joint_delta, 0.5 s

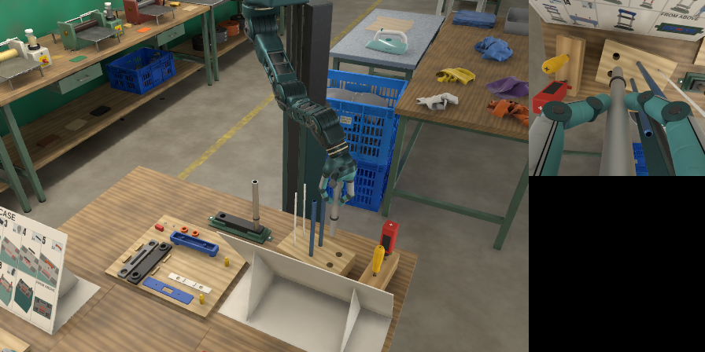R joints -85 62 44 14 -69 158, 115 643 346, 0 -1 -100, 28 -96 1, 17, tips 0 -16 153, 15 9 153, -14 8 152. Torso joints 734. Base. Camera 703 1496 1166, -31 -75 -59, -92 40 -2

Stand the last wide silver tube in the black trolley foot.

R523469555502476500485t500509496i488493494m511496495 B500500500
